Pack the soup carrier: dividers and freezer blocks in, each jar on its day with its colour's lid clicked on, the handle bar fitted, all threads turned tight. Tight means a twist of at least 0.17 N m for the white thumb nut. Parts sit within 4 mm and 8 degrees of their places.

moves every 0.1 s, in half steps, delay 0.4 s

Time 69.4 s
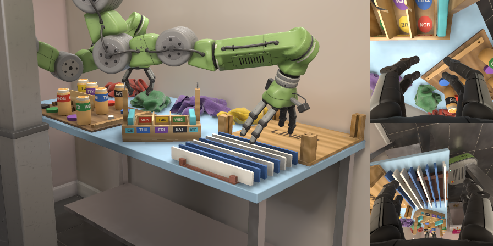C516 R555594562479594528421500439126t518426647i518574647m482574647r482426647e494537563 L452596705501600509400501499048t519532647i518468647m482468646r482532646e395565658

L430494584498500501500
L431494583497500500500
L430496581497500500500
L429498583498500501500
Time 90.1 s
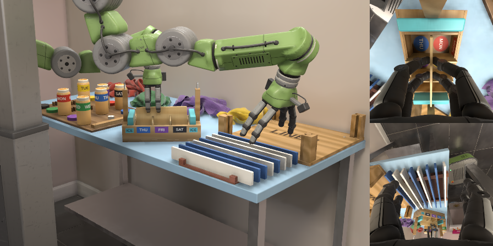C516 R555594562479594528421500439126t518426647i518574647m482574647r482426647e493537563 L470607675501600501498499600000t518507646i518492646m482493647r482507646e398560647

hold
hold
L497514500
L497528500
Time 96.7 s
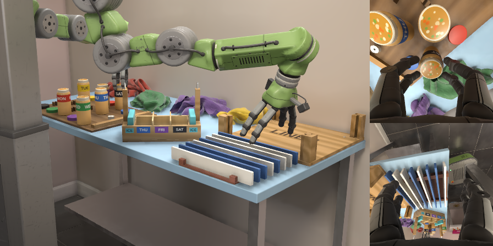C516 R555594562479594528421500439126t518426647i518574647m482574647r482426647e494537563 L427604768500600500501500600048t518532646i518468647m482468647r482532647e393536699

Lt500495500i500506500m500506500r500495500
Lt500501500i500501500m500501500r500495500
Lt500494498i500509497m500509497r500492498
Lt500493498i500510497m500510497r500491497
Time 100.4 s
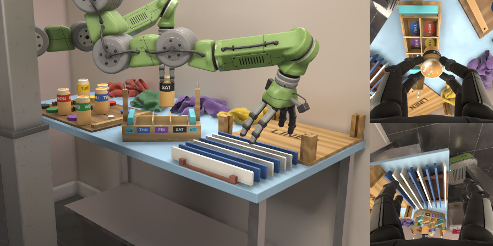C516 R555594562479594528421500439126t518426647i518574647m482574647r482426647e493537563 L485580681500600501497499600031t519523646i518476647m482477647r482525647e416540653

L501500492
L496498498
hold
hold
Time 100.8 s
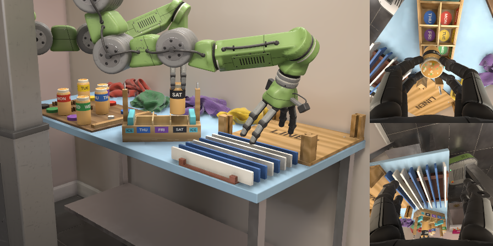C516 R556594562479594528421500439126t518426647i518574647m482574647r482426647e493537563 L493584668500600501496499600031t519523646i518476647m482477647r482525647e421541648

L497502500499500498500
L497508500498500497500
L497512500
L496510501
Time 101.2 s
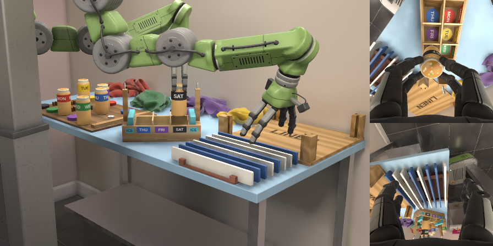C516 R555594562479594528421500439126t518426647i518574647m482574647r482426647e493537563 L493584668500600500496500600031t519523646i518476647m482477647r482525647e421541648

L496508501
L497510500
L497510500
L497508500
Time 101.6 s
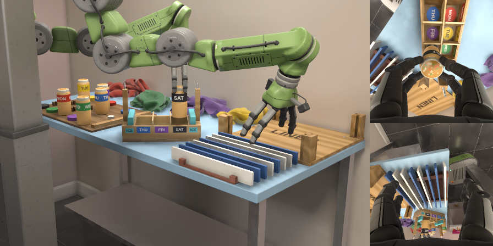C516 R555594562479594528421500439126t518426647i518574647m482574647r482426647e493537563 L494586668501600499496501600031t519523646i518476647m482477647r482525647e420543648

hold
L497498500502500499500
hold
hold
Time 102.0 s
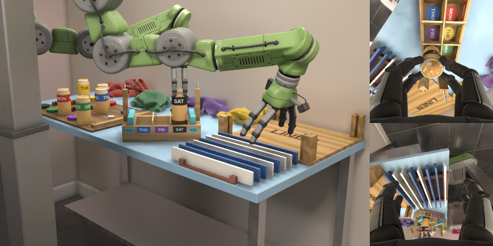C516 R555594562479594528421500439126t518426647i518574647m482574647r482426647e493537563 L494589668501600499496501600031t519523646i518476647m482477647r482525647e420544648

L496508498
L496520498
L496534498
L497542500
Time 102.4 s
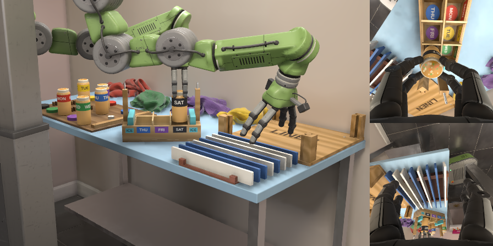C516 R555594562479594528421500439126t518426647i518574647m482574647r482426647e493537563 L494590668501600500496500600031t519523646i518476647m482477647r482525647e420545648

L497544500
L496538501
L496528501
L497518500
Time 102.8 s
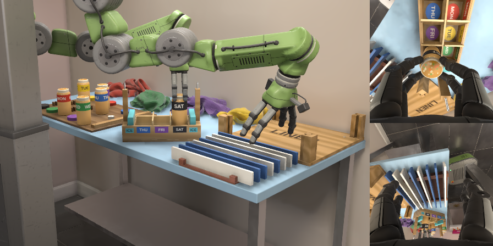C516 R555594562479594528421500439126t518426647i518574647m482574647r482426647e493537563 L494595668501600500496500600031t519523646i518476647m482477647r482525647e419548648

L497508500
hold
hold
hold
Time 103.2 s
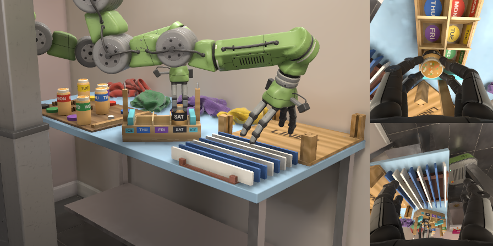C516 R555594562479594528421500439126t518426647i518574647m482574647r482426647e493537563 L494604668501600500496500600031t519523646i518476647m482477647r482525647e418552648

Lt499475489i500539481m500538480r500462481
Lt499486495i500523491m500522490r500477491
Lt499500500i500503498m500502498r500497498
Lt499506501i500495500m500494500r500504500
Lt499507501i500495500m500494500r500505500
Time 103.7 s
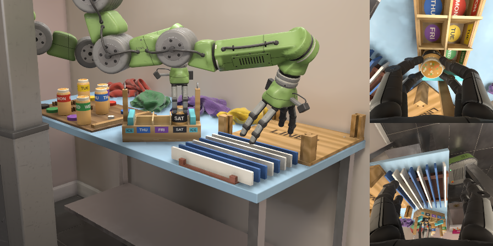C516 R555594562479594528421500439126t518426647i518574647m482574647r482426647e493537563 L494605668501600500496500600031t519523646i518476647m482477647r482525647e419552648

Lt500506501i500494500m500493500r500505500
Lt500504500i500497500m500497500
Lt500501500i500499500r500501500
Lt500499500i500501500m500501500
Lr500499500
hold
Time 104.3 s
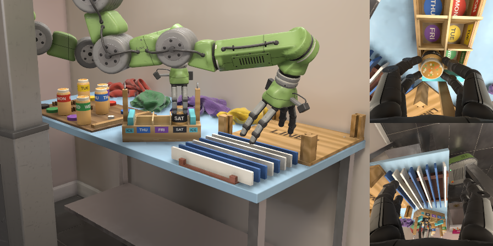C516 R555594562479594528421500439126t518426647i518574647m482574647r482426647e493537563 L494605668501600500496500600042t518529647i518472647m482472647r482528647e418552648

Lt500499500
hold
L497490500
L497474500
L494462502
L489454508
L478458521t500503500i500497500m500497500r500503500
L463468538
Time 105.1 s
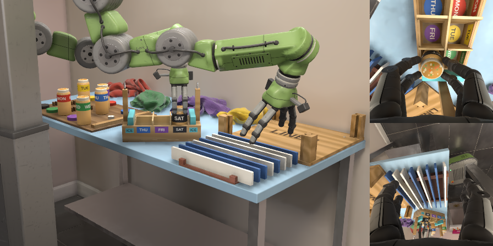C516 R555594562479594528421500439126t518426647i518574647m482574647r482426647e493537563 L494604668501600500496500600042t518529647i518471647m482471647r482529646e418552648

L447478557
L434484573
L427488581500502503500
L424492583
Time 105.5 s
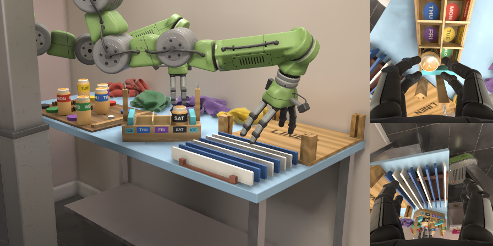C516 R555594562479594528421500439126t518426647i518574647m482574647r482426647e493537563 L491595671502600500496500600044t518530647i518470647m482470647r482530646e416549650

L425496585
L425496585
L424498583501502502500
L424498583
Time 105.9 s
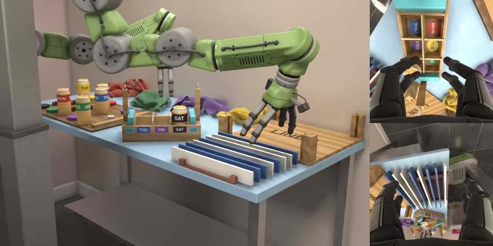C516 R555594562479594528421500439126t518426647i518574647m482574647r482426647e493537563 L477592687502600500497500600047t518532647i518468646m482468647r482531646e407550656

L425498585
L425498585500502500500
L424500583
Re503502500 L423500584e474486536
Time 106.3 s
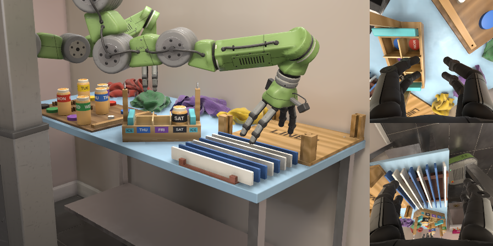C516 R555594562479594528421500439126t518426647i518574647m482574647r482426647e494537563 L461592706501600500498501600047t518532647i518468646m482468647r482532646e399550663

L425500585503502500500
L425502585
L424504583
L424502583501500502500
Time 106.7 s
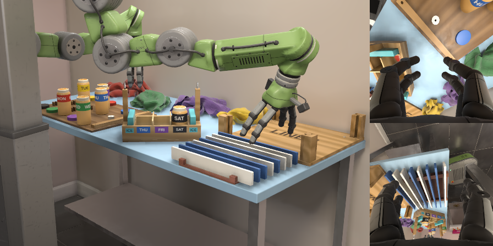C516 R555594562479594528421500439126t518426647i518574647m482574647r482426647e494537563 L445592724501600499499501600047t518532647i518468646m482468647r482532646e393548671

L426504582501502502500
L425506585
L429508580
L435510571
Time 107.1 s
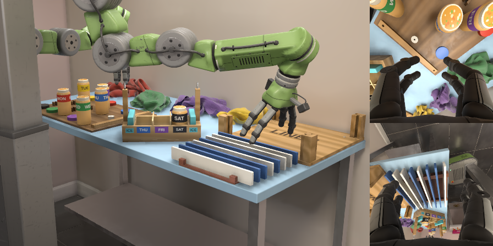C516 R555594562479594528421500439126t518426647i518574647m482574647r482426647e494537563 L431592741501600500500500600047t518532647i518468646m482468647r482532646e389546678

L446510558503502500500
L461506542
L477504523
hold
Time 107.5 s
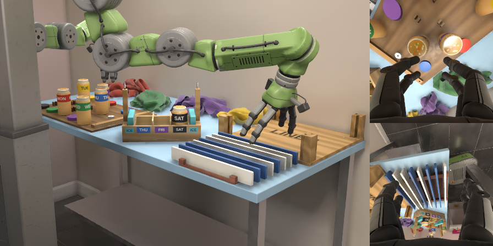C516 R555594562479594528421500439126t518426647i518574647m482574647r482426647e494537563 L416594759501600499501501600047t518532647i518468646m482468647r482532646e384542689

L497500500
hold
hold
hold
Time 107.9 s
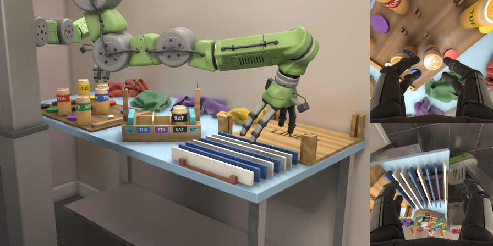C516 R555594562479594528421500439126t518426647i518574647m482574647r482426647e494537563 L407596769500600500502500600047t518532647i518468646m482468647r482532646e382539696

L497508500
L497518500
L497528500
L498530501
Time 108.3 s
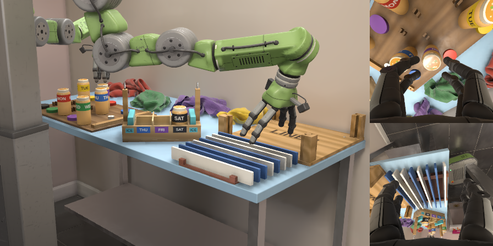C516 R555594562479594528421500439126t518426647i518574647m482574647r482426647e494537563 L407596769500600500501500600047t518532647i518468646m482468647r482532646e382539696

L499526498
L497520500500500500500
hold
L497502500
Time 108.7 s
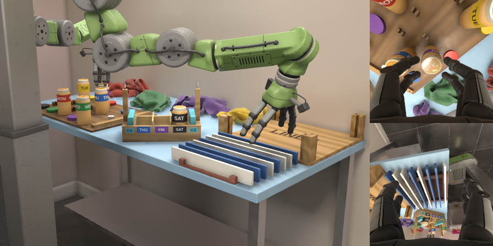C516 R555594562479594528421500439126t518426647i518574647m482574647r482426647e494537563 L407601769500600500501500600047t518532647i518468646m482468647r482532646e382541696

hold
Lt500495500i500505500m500505500r500495500
hold
Lt500495500i500505500m500505500
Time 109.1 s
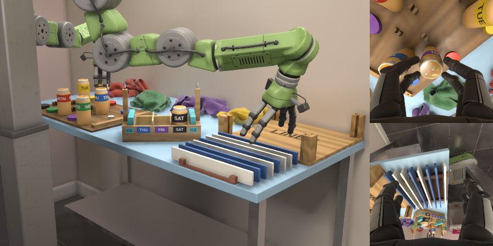C516 R555594562479594528421500439126t518426647i518574647m482574647r482426647e494537563 L407604769500600500501500600047t518532647i518468646m482468647r482532646e382542696

Lt500494500i500505500m500505500r500495500
Lt500494500i500505500m500505500r500495500
Lt500499500i500505500m500505500
Lt500498500i500501500m500501500r500499500
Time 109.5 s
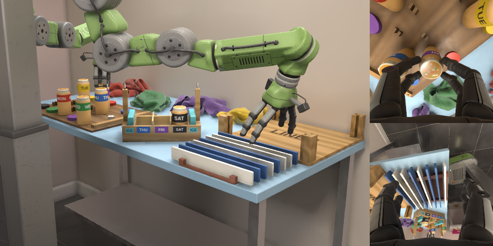C516 R555594562479594528421500439126t518426647i518574647m482574647r482426647e494537563 L407604769500600500501500600038t518527647i518473646m482473647r482527646e382542696

Lt500492497i500509497m500509497r500492497
hold
Lm500510497r500491497
Lt500492498i500511497m500511497r500489497
Lt500491498i500512497m500513497r500488497
Li500513496m500514496r500486496
Lt500490497i500515496m500516495r500485496
L499498498t500489496i500516495m500517494r500484495
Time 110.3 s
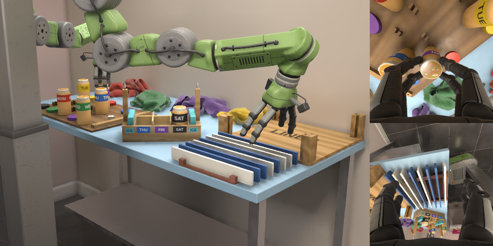C516 R555594562479594528421500439126t518426647i518574647m482574647r482426647e494537563 L407604769500600500501500600031t519522646i518475646m482475647r482525646e382542696

L499484498t500488496i500518494m500518494r500483495
L500468500t499487496i500519494m500520494r500481494
L509456499i500520493m500521492r500480493
L521450492t499486495i500522492m500522492r500479492
L541452481t499485495i500523492m500524491r500478492
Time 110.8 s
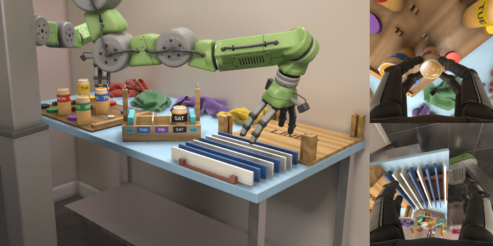C516 R555594562479594528421500439126t518426647i518574647m482574647r482426647e494537563 L407603769500600500501500600030t519522646i518475647m482475647r482524646e382542696

L560460470t499484494i500525491m500525490r500476491
L570466453500498500500i500526490m500526489r500475490
L573468436t499483493i500527489m500528489r500474490
L566474424t499482493i500528489m500529488r500472489
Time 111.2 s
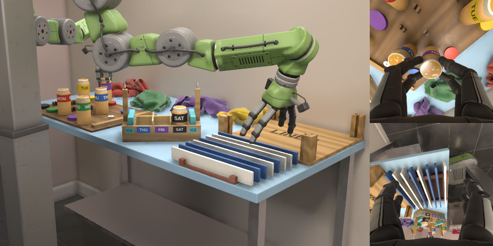C516 R555594562479594527421500439126t518426647i518574647m482574647r482426647e494537563 L411595768500600500501500600030t519521646i518475647m482475647r482524646e383539696

L560478416t499481492i500529488m500530487r500471488
L554478410t499480492i500531487m500531486r500470487
L550480408499498498500t499479491i500532486m500532485r500469486
L548482409t499478491i500533486m500534485r500468486
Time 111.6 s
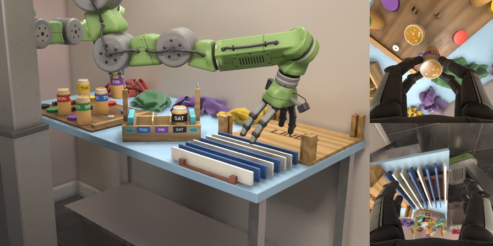C516 R555594562479594527421500439126t518426647i518574647m482574647r482426647e494537563 L428588755500600500501500600030t519521646i518475647m482475647r482524647e391539688

L548484409498498501500t499477490i500534484m500535484r500467485
L549484406i500535484m500536483r500465484
L549486406t499476489i500536483m500537482r500464483
L549486406499498498500t499475488i500538481m500538481r500463482
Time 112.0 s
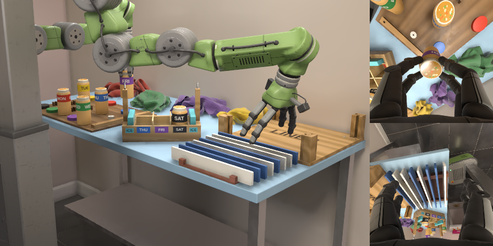C516 R555594562479594528421500439126t518426647i518574647m482574647r482426647e494537563 L440584735501600501500499600030t519521646i518475647m482475647r482524646e394542676

L547488408t499474488i500539481m500539480r500462481
L546490406t499473487i500540480m500540479r500461480
L546492406i500541479m500541478r500460479
L548494405498498501500t499472486i500542478m500542477r500459478
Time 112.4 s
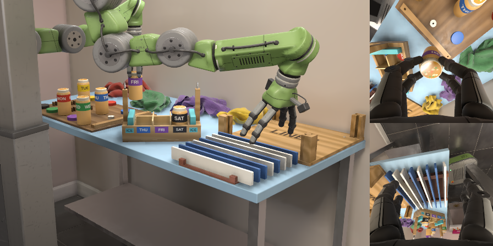C516 R555594562479594528421500439126t518426647i518574647m482574647r482426647e494537563 L450582718500600501499499600030t519521646i518475647m482475647r482524647e396543668

L547498408
L547502408499498498500
L546506409
L540512415
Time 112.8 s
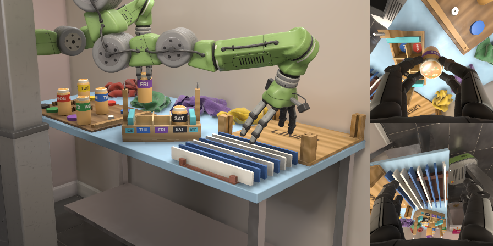C516 R555594562479594528421500439126t518426647i518574647m482574647r482426647e494537563 L461580698500600501498499600030t519521646i518475647m482475647r482524646e399544659

L534514427
L523512447
L515508465499498498500
L506504484
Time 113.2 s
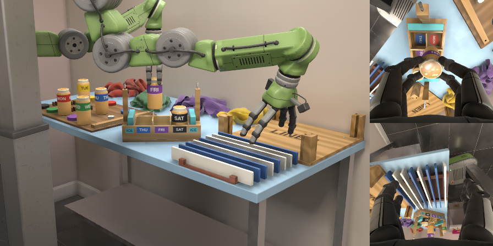C516 R555594562479594528421500439126t518426647i518574647m482574647r482426647e493537563 L473582675500600501496499600030t519521646i518475647m482475647r482524646e405546649

hold
hold
hold
hold
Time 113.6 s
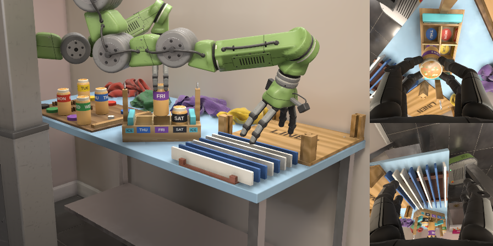C516 R555594562479594528421500439126t518426647i518574647m482574647r482426647e493537563 L477585667500600500496500600030t519521646i518475647m482475647r482524646e407549646

L497502500
L496508501
L496510501
L496510501e500502503
L497510500e500498503
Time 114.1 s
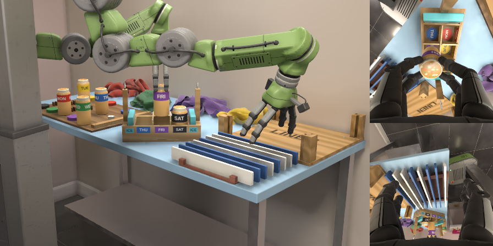C516 R555594562479594528421500439126t518426647i518574647m482574647r482426647e493537563 L477584667500600500496500600030t519521646i518475647m482475647r482524646e407549646

L497510500e500500503
L496510498e500502503
L496508498e498500501
Re503502500 L497504500e500498500
